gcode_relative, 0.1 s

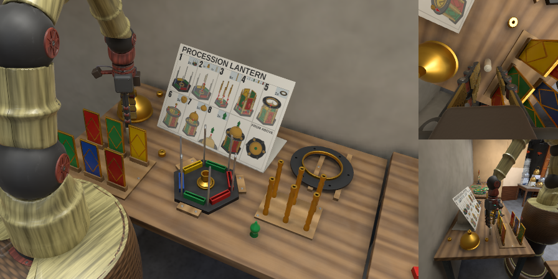R 503 244 107, 0 0 -100, -77 -64 0, 36. Base. Camera -234 -559 929, 64 42 -65, 58 -81 4

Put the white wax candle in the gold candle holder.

G91 G1 X-0.7 Y1.4 Z-8.1
